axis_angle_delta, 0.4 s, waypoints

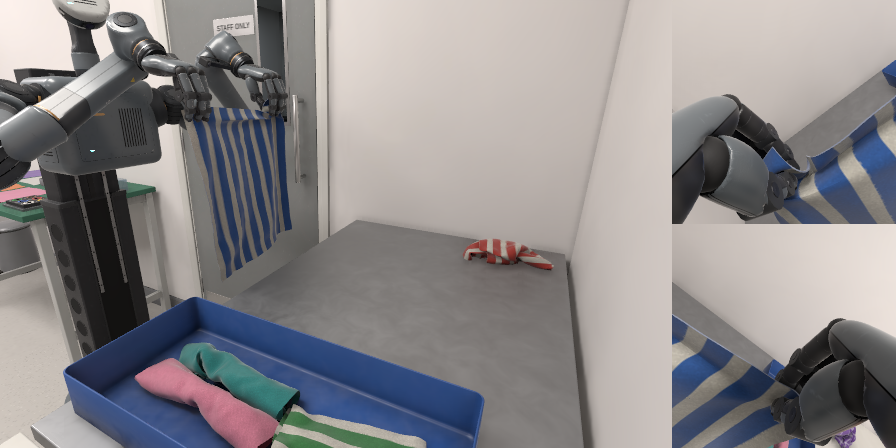R 542 -78 1226, 28 0 -96, 96 1 28, 0, tips 17 46 121, 24 57 125, 6 55 123, -13 52 121. L 544 154 1227, 28 0 -96, -96 0 -28, 0, tips 18 -47 120, 24 -57 124, 6 -56 124, -13 -53 121. Base. Camera 1169 -631 1260, -46 83 -32, 88 48 0

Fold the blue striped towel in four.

right position: 0.3 -0.1 -0.1; thumb: 0.3 1.4 -0.6; index: -0.1 -1.3 -0.5; middle: 0.0 -0.4 -0.1; ring: 0.0 0.0 0.0
left position: 0.3 0.0 -0.2; rotation: 0.30 0.94 0.13 0.2; thumb: 0.2 -1.2 -0.5; index: -0.1 1.2 -0.5; middle: 0.0 0.4 -0.2; ring: 0.0 -0.1 0.0
base: -1.7 0.0 0.0
